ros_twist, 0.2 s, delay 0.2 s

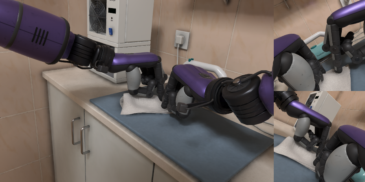R 898 -324 875, 51 31 -80, 79 20 58, 0, tips 37 77 141, 30 85 218, 11 76 130, -17 70 116, -39 68 105. L 968 -302 875, 13 -52 -85, -52 69 -50, 0, tips 37 -77 140, 30 -84 218, 10 -76 130, -18 -70 115, -39 -68 104. Camera 169 -255 1204, 93 5 -37, 8 -99 7

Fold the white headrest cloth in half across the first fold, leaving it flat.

right_twist: {linear: {x: -0.004, y: -0.022, z: 0.000}, angular: {x: 0.00, y: 0.00, z: 0.00}}
right_gripper: {position: 0.000}
right_thumb: {thumb_x: 0.000, thumb_y: 0.000, thumb_z: 0.000}
right_index: {index_x: 0.000, index_y: 0.000, index_z: 0.000}
right_middle: {middle_x: 0.000, middle_y: 0.000, middle_z: 0.000}
right_ring: {ring_x: 0.000, ring_y: 0.000, ring_z: 0.000}
right_little: {little_x: 0.000, little_y: 0.000, little_z: 0.000}
left_twist: {linear: {x: 0.000, y: 0.000, z: 0.000}, angular: {x: 0.00, y: 0.00, z: 0.00}}
left_gripper: {position: 0.000}
left_thumb: {thumb_x: 0.000, thumb_y: 0.000, thumb_z: 0.000}
left_index: {index_x: 0.002, index_y: -0.006, index_z: -0.003}
left_middle: {middle_x: 0.000, middle_y: 0.000, middle_z: 0.000}
left_ring: {ring_x: 0.000, ring_y: 0.000, ring_z: 0.000}
left_little: {little_x: 0.000, little_y: 0.000, little_z: 0.000}
